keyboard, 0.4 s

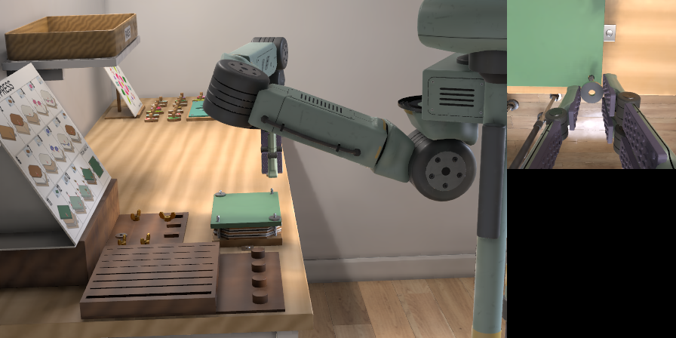R 24 482 1758, 0 100 0, -2 0 100, 22. Base. Camera 587, -1 27 96, 100 3 0

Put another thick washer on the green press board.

> f28 s1 x3
